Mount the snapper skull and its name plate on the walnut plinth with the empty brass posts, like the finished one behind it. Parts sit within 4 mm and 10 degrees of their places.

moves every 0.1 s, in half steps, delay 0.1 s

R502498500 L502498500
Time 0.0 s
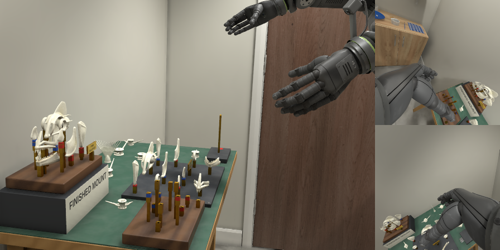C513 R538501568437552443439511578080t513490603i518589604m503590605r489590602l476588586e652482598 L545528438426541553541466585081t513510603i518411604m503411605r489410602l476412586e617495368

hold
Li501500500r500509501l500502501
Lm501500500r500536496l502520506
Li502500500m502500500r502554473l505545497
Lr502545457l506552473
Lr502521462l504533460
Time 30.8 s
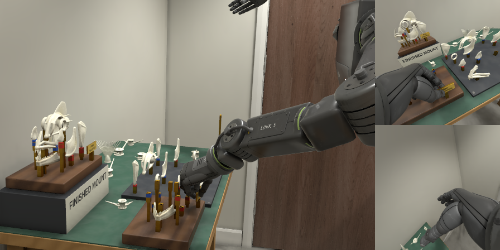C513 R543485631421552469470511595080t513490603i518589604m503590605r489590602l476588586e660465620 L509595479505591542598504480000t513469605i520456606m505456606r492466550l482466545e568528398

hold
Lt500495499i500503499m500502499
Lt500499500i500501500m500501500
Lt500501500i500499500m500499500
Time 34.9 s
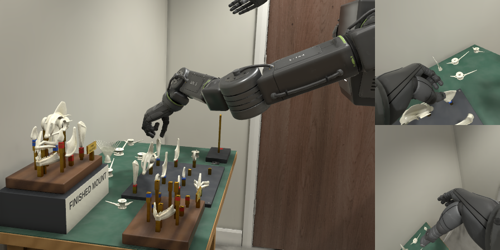C513 R543485632421552469470512595080t513490603i518589604m503590605r489590602l476588586e661465620 L481584566504596529599500486014t512474605i520447606m505447605r492467555l482467550e534538480

hold
L500498494
hold
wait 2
L502502498i500501499m500501500
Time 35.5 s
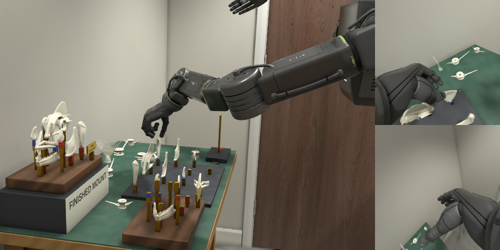C513 R543485632421552469470512595080t513490603i518589604m503590605r489590602l476588586e661465620 L481584566504596529599500486014t512474605i520447606m505447605r492467555l482467550e534538480

L502514500t500504499i500496499m500496500
L504528504i500496500
L504538506
L504542506t500502500
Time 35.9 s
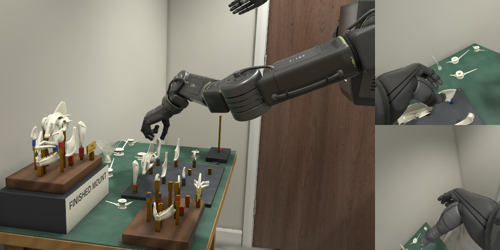C513 R543485632421552469470512595080t513490603i518589604m503590605r489590602l476588586e661465620 L481588567504596529599500486021t512477604i520444606m505443605r492467555l482467550e535539481

L504540506
L504536504
L504524502
hold
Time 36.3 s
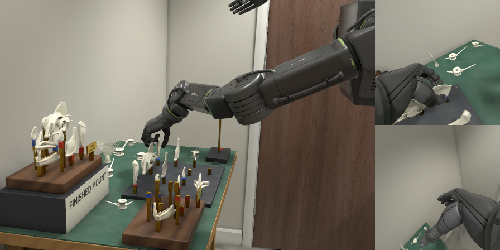C513 R543485632421552469470512595080t513490603i518589604m503590605r489590602l476588586e661465620 L481594568504596529599500486022t512478604i520443606m505443605r492467555l482467550e537542484

hold
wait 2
Lt500495500i500506500m500504500
hold
Li500506499m500504500
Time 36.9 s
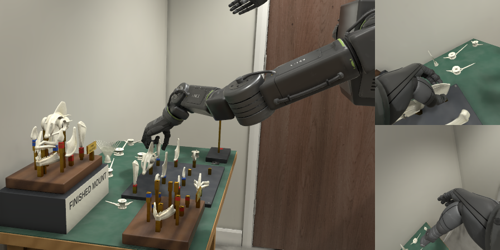C513 R543485632421552469470512595080t513490603i518589604m503590605r489590602l476588586e661465620 L481594568504596529599500486016t512475604i520447606m505446605r492467555l482467550e537542484

Lt500496500i500507499m500505500
Lt500497500
Lt500496500i500504500m500505500
Lt500496500i500504500m500505500
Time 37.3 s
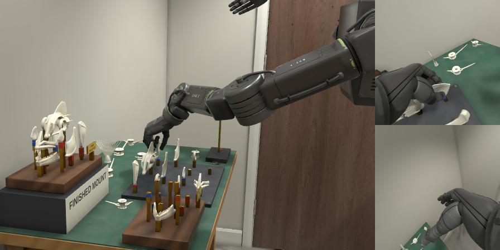C513 R543485632421552469470512595080t513490603i518589604m503590605r489590602l476588586e661465620 L481594568504596529599500486006t512471604i520454605m505451605r492467555l482467550e537542484

Lt500496500i500504500m500505500
Lt500496500m500505500
Lt500499500i499500500m500501500
Lt501494498i499502499m500502499r500499499l501500499
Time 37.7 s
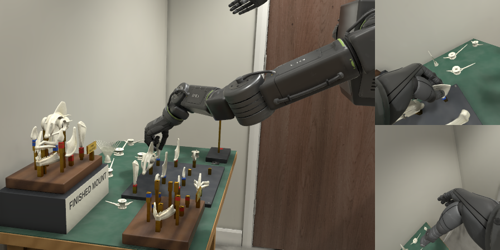C513 R543485632421552469470512595080t513490603i518589604m503590605r489590602l476588586e661465620 L481594568504596529599500486001t512469605i521456605m505455606r492467555l482467550e537542484

Lr500500498l501500498
L500488498t501493498i499504499m500503498r500500497
L500468498l500500498
L500442492r500500498l500500498e485476481
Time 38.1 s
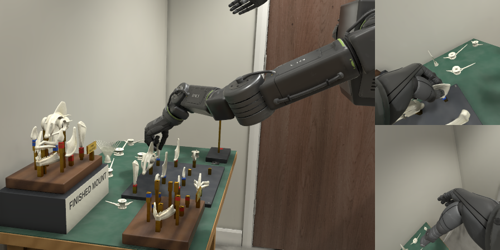C513 R543485632421552469470512595080t513490603i518589604m503590605r489590602l476588586e661465620 L481593568504596529599500486000t513468604i520456606m506455605r492467553l482467547e536541484

L503420478r500500498e476468465
L507412452l500499499
L507416418
L508432386
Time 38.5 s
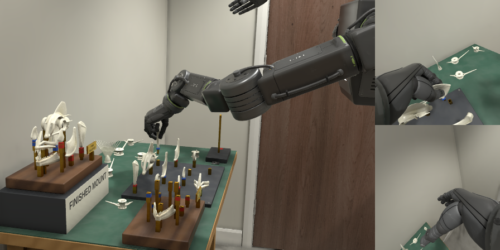C513 R543485632421552469470512595080t513490603i518589604m503590605r489590602l476588586e661465620 L482580562504596529599500486000t513468604i520456606m506455605r492467551l482466546e532537475

L509450366r499499499l500499499e489490365
L512470356e502492360
L512484352e514492361
L512494352e526494363
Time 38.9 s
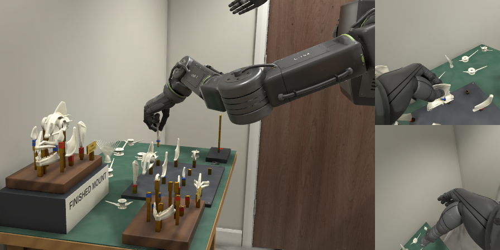C513 R543485631421552469470512595080t513490603i518589604m503590605r489590602l476588586e661465620 L483574543504596529599501486000t513468604i520456606m506455605r491466550l482466545e532536452

L512500350e535492366
L512504350e543488370
L512506350e551482375
L512508350
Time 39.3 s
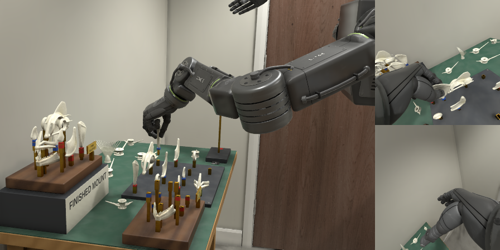C513 R543485632421552469470512595080t513490603i518589604m503590605r489590602l476588586e661465620 L484573519504596529599500486000t513468604i520456606m506455605r491466550l482465545e538534431

L512508352
L512512362
L509520378
L509530406
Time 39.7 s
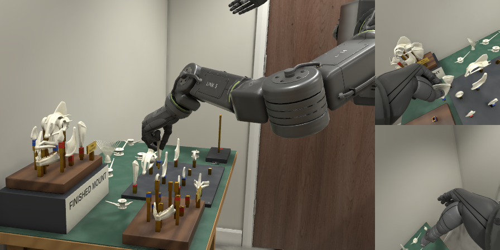C513 R543485631421552469470512595080t513490603i518589604m503590605r489590602l476588586e660465620 L486576493504596529599500486000t513468604i520456606m506455605r491466550l482465545e549530413

L505536438
L504532466
L501522486
hold
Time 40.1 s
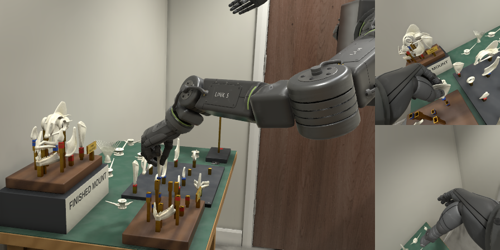C513 R543485631421552469470512595080t513490603i518589604m503590605r489590602l476588586e660465620 L487581485504596529599500486000t513468604i520456606m506455605r491466550l482465545e553530409

hold
hold
hold
Lm499502500r500499499
hold
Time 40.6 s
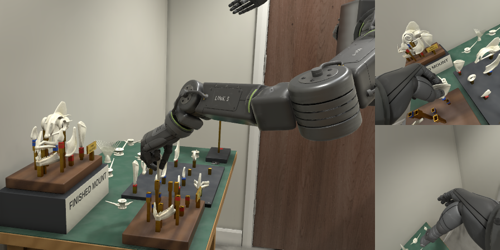C513 R543485631421552469470512595080t513490603i518589604m503590605r489590602l476588586e660465620 L487582485504596529599500486000t513468604i520456606m506455605r491466550l482465545e553530409

L504498502
hold
hold
hold
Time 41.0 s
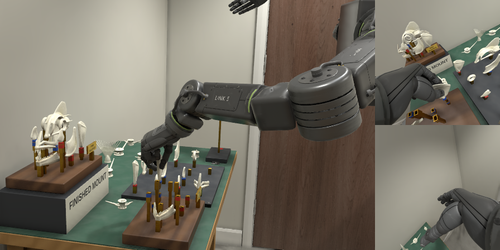C513 R543485631421552469470512595080t513490603i518589604m503590605r489590602l476588586e660465620 L487581486504596529599500486000t512468604i520456606m505455606r491465549l482465545e553530409

hold
L500502500
L500506500500498502500
L500510500502496504500
L502512498
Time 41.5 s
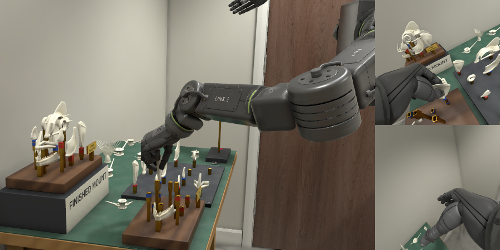C513 R543485631421552469470512595080t513490603i518589604m503590605r489590602l476588586e660465620 L486582486503596529599501487000t512468604i520456606m505455606r491465549l482465545e553531409

L502514498
L502514498
L500514500
L502514500
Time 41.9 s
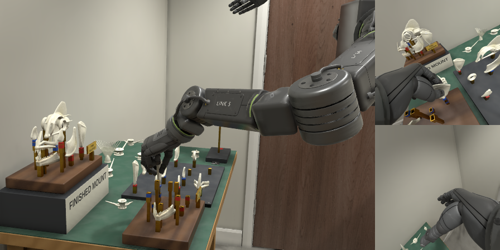C513 R543485631421552469470511595080t513490603i518589604m503590605r489590602l476588586e660465620 L486585486502595530599502487000t512468604i520456606m505455606r491465549l482465545e554532409

L502514498
L502514498
L502512498t500494498
hold
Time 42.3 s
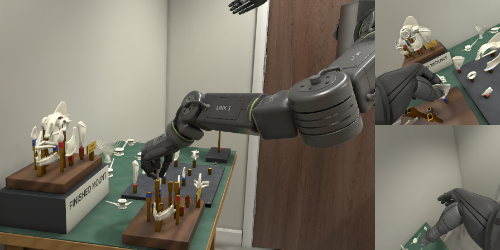C513 R543485631421552469470512595080t513490603i518589604m503590605r489590602l476588586e660465620 L486587486502596530599502488000t512468604i520456606m505455606r491465549l482465545e554533410

L502504500
hold
hold
hold
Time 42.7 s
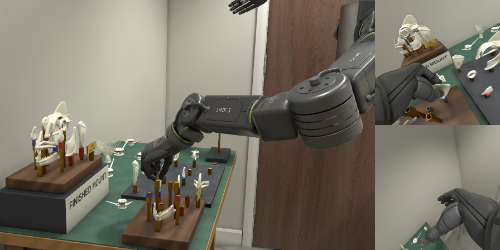C513 R543485631421552469470512595080t513490603i518589604m503590605r489590602l476588586e660465620 L487588486502596530599502488000t512468604i520456606m505455606r491465549l482465545e554533410

Lt500496499i499503499m500502499
Lt500499500i500501500m500501500
L500498498t500501500i500499500m500499500
Lt500501500i500498500m500498500
Lt500502500i500498500m500497500
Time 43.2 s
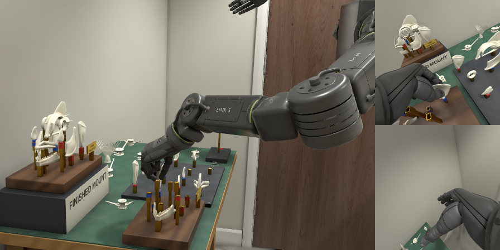C513 R543485631421552469470512595080t513490603i518589604m503590605r489590602l476588586e660465620 L486588486502596530599502488003t512470605i520455606m505454606r491465549l482465545e554533410

L502498500t500502500i500497500m500497500
Lt500506500i500492500m500493500r500500501l500500501
Lt501507500i500490500m500492500r500501503
Lt501505500r500501504l500500502
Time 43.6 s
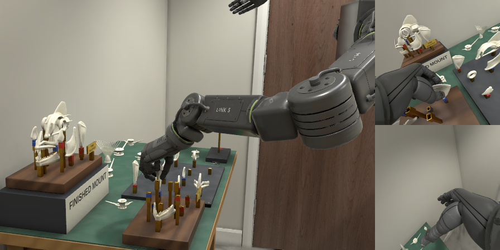C513 R543485631421552469470512595080t513490603i518589604m503590605r489590602l476588586e660465620 L486588486502596530599502488016t512475605i520447606m505446606r492466551l482465546e554533410

Lr500501504l501502503
hold
Lr500500502l500501502
L502498498
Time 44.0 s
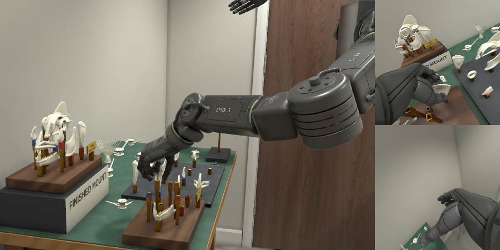C513 R543485631421552469470511595080t513490603i518589604m503590605r489590602l476588586e660465620 L486588486502596530599502488020t513477605i520444606m505444606r492466554l482467548e554533410

L502496498r500500501l500500501
L502492498
L502478500l501500501e494484498
L502460500
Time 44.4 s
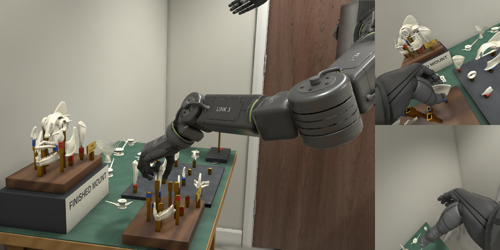C513 R543485631421552469470511595080t513490603i518589604m503590605r489590602l476588586e660465620 L486586486502595530599502487020t513477605i520444606m505444606r492466555l482467550e554533410

L506438502
L516428509
L540446530504500498500
L565476552506500498500
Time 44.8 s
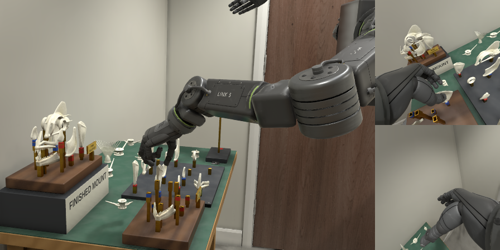C513 R543485631421552469470511595080t513490603i518589604m503590605r489590602l476588586e660465620 L489577487502595530599502488020t513477605i520444606m505444606r492466555l482467550e553529408

L586510569510500497500
L592530575512502497500
L592542573514502497500
L584550567512502497500
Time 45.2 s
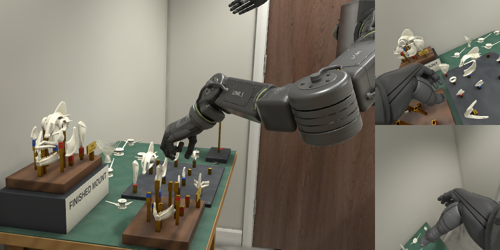C513 R543485631421552469470512595080t513490603i518589604m503590605r489590602l476588586e660465620 L502580499504593535599501487020t513477605i520444606m505444606r492466555l482467550e554534410

L565558550
L544564532e507540520
L523560517e505530514
L512550507
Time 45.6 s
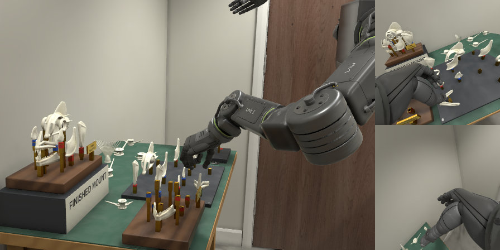C513 R543485631421552469470512595080t513490603i518589604m503590605r489590602l476588586e660465620 L511590506505592539599500487020t513477605i520444606m505444606r492466555l482467550e555542414

L504530500
L502514498
hold
hold
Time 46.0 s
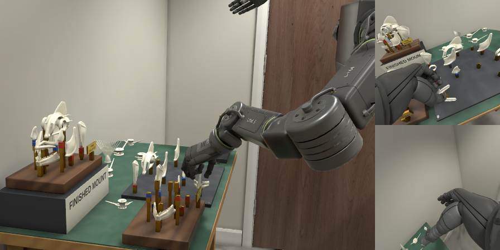C513 R543485631421552469470512595080t513490603i518589604m503590605r489590602l476588586e660465620 L512594506505592539599500487020t513477605i520444606m505444606r492466555l482467550e556543415

L502502500i500501500m500501500
L502512504t500505500i500495500m500495500
L504524508t500511500i500490500m500489500
L503532512t500514500i500487500m500487500
L503532512m500491499
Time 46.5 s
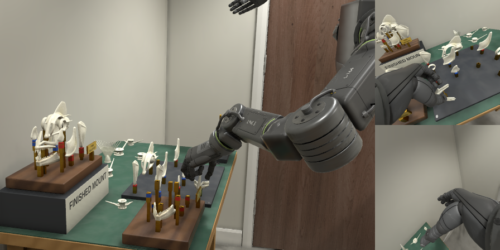C513 R543485631421552469470512595080t513490603i518589604m503590605r489590602l476588586e660465620 L512597508505592539599500487038t512486605i520435606m505435606r492466555l482467550e556545416

L504522508
hold
hold
hold
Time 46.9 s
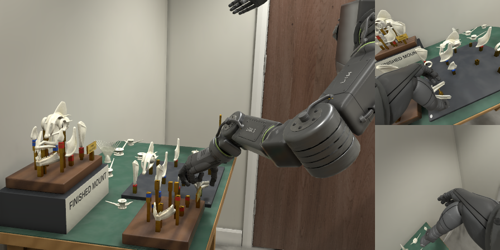C513 R543485631421552469470512595080t513490603i518589604m503590605r489590602l476588586e660465620 L512600509505592539599500487048t512491605i520431606m505431605r492466555l482467550e556547417

hold
Lt500496500i500502500m500502501
Lt500494500i500504500m500505501
Li500505500m500505500
Lt500495500i500506500m500506500
Lt500496500i500506500m500506500
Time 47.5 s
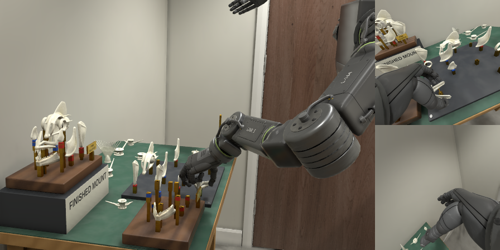C513 R543485631421552469470512595080t513490603i518589604m503590605r489590602l476588586e660465620 L512600509505592539599500487038t513486605i520435606m505435606r492466555l482467550e556547417

Lt500496500i500507500m500505500
Lt500495500i500507500m500506500
Lt500500499i500502499m500506499
Lm500506499
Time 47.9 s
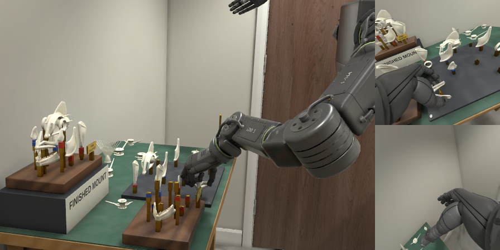C513 R543485631421552469470512595080t513490603i518589604m503590605r489590602l476588586e660465620 L512600509505592539599500487030t512484605i521441606m505442606r492466555l482467550e556547417

Lt501494499i499505499m500501499
L502496500t501490499i499507499m500501499r500500498l500500498
L502480500
L500458496m500502499r500500497l500500498
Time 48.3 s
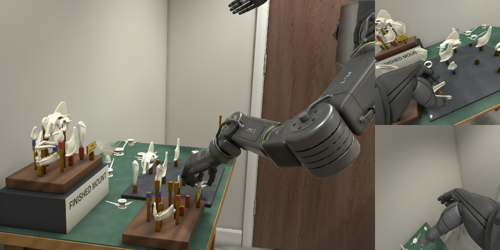C513 R543485631421552469470512595080t513490603i518589604m503590605r489590602l476588586e660465620 L512599509505592539599500487028t512483604i520442606m505443605r492466555l482467549e556547417

L495434482m500503499l500500498
L486418461r500500498
L474416430r500500498l500499498e507426444
L461420404498500500500e518414435
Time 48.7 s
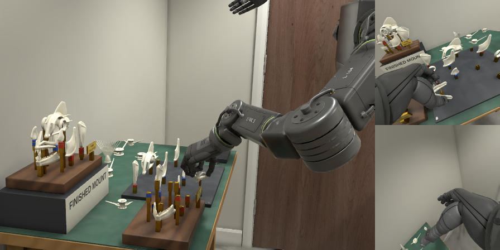C513 R543485632421552469470512595080t513490603i518589604m503590605r489590602l476588586e660465620 L510589506505592539599500487027t512482605i520443606m505444605r492466552l482467547e556540412

L452432385e532410430
L449440375496500500500r500499499e542414432
L449450373496500502500
L447454371494500502500
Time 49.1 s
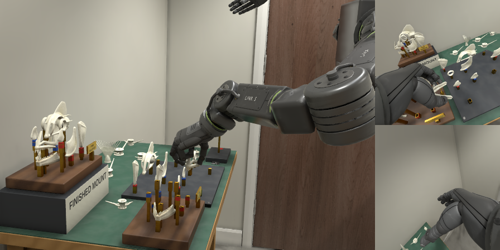C513 R543485631421552469470511595080t513490603i518589604m503590605r489590602l476588586e660465620 L502577484505593537599500487027t512482605i520443606m505444605r492466550l482466545e562525401

L447464369
L447476371496500502500
L454500383
L463524406
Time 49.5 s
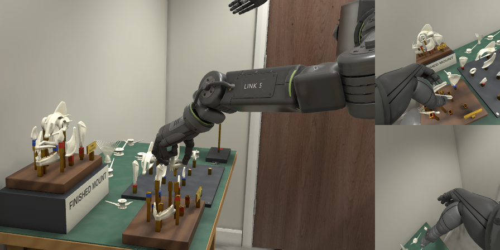C513 R543485631421552469470511595080t513490603i518589604m503590605r489590602l476588586e660465620 L494573466504594535599500487027t512482605i520443606m505444605r492466550l482466545e569517395

L477542437
L488546465
L497534488
hold
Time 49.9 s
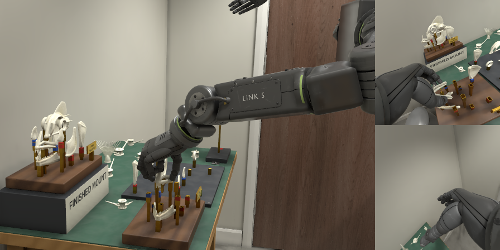C513 R543485631421552469470511595080t513490603i518589604m503590605r489590602l476588586e660465620 L490580456504594535599500487027t512482605i520443606m505444605r492466550l482466545e569518395

hold
hold
hold
L502500498502500500500
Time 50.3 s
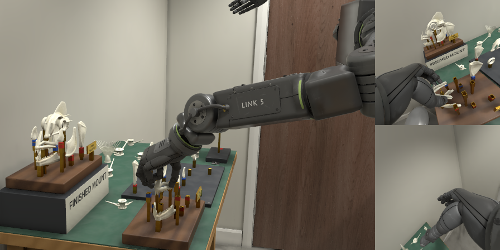C513 R543485631421552469470511595080t513490603i518589604m503590605r489590602l476588586e660465620 L490581456504594534599501487027t512482605i520443606m505444605r492466550l482466545e569518395

L500504494508496502500
L500508492514494505500
L502512492512494505500
L502514494508496502500
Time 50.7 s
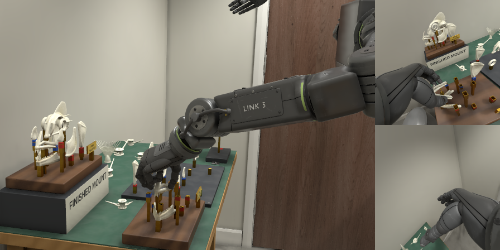C513 R543485631421552469470511595080t513490603i518589604m503590605r489590602l476588586e660465620 L489582455501592540599503490027t512482605i520443606m505444605r492466550l482466545e570518394

L502514498
L502516500
L502514500
L502514500
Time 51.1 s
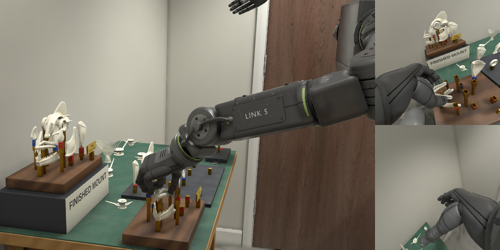C513 R543485631421552469470511595080t513490603i518589604m503590605r489590602l476588586e660465620 L489585455501591541599503490027t512483605i520443606m505444605r492466550l482466545e570519395

L502514500
L502512500
L502508500
hold
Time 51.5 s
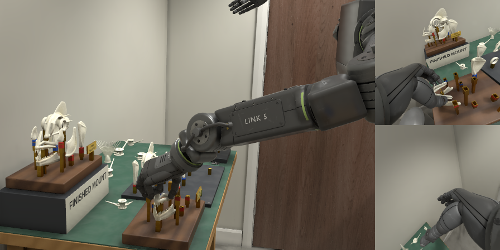C513 R543485631421552469470511595080t513490603i518589604m503590605r489590602l476588586e660465620 L489587455501591541599503490027t513483605i520443605m505444605r492466550l482466545e570520395

Lt499493499i500504499m500501500r500499499l500500499
hold
hold
Lt500495499i500503500
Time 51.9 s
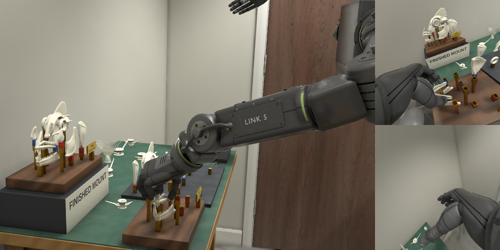C513 R543485631421552469470511595080t513490603i518589604m503590605r489590602l476588586e660465620 L490587455501591541599503490027t512483605i521443605m505443605r492465549l482466545e570520395

Lt500499500i500501500m500501500
Lt500501500i500499500m500499500
Lt500501500i500499500
Lt500502500i500498500m500498500
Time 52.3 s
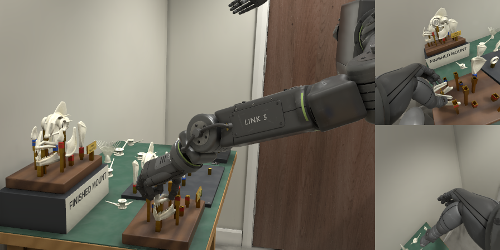C513 R543485631421552469470511595080t513490603i518589604m503590605r489590602l476588586e660465620 L489587455501591541599503490030t512484605i521442606m505443605r492465549l482466545e570520395

L502498500t500503500i500497500m500497500
Lt501506500i499493500m500493500r500500501l500500501
Lt501503500m500493500r500501504l500500502
Lt501501500l500500503
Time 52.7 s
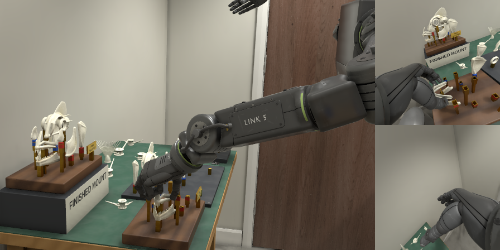C513 R543485631421552469470511595080t513490603i518589604m503590605r489590602l476588586e660465620 L489587455501591541599503490040t512488605i520436606m505437605r492465551l482466545e570520395

Lt500499500r500501504
hold
L500496500t500499500r500500502l501501503
L500492500
L500476502r500500501l500500501
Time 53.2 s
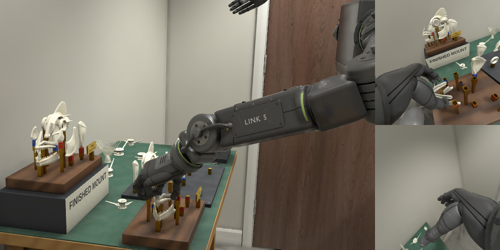C513 R543485631421552469470511595080t513490603i518589604m503590605r489590602l476588586e660465620 L489587455501591541599503490040t513487605i520434606m505434605r492466555l482467549e570520395

L500460508l500500501
L492448528
L485444551
L474452581502502500500
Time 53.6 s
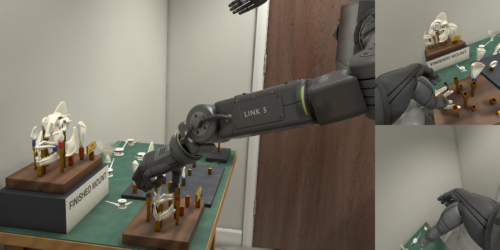C513 R543485631421552469470511595080t513490603i518589604m503590605r489590602l476588586e660465620 L489581457501591541599503490040t513487605i520434606m505434605r492466556l482467550e569519395

L464462604504502498500e436528543
L459476618504504496500
L457484624504504496500
L457492626504504496500
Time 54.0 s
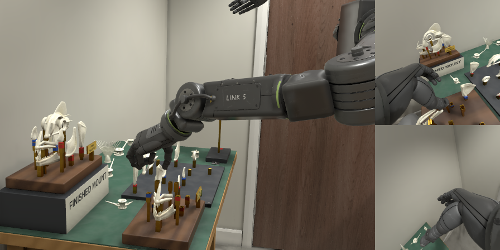C513 R543485631421552469471511595080t513490603i518589604m503590605r489590602l476588586e660465620 L483575473503591542599502489040t513487605i520434606m505434605r492466556l482467550e558524403

L457496626504504498500
L459504624504504498500
L461512618504504498500
L466526600
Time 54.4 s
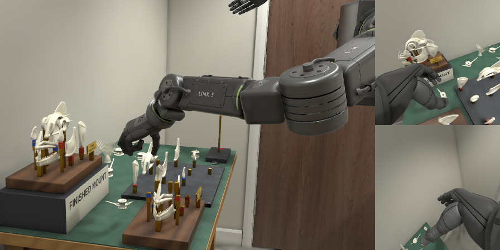C513 R543485631421552469471511595080t513490603i518589604m503590605r489590602l476588586e660465620 L475575494506590544599500486040t513487605i520434606m505434605r492466556l482467550e546531417

L474538579
L483544549
L493542526e490516530
L500530508
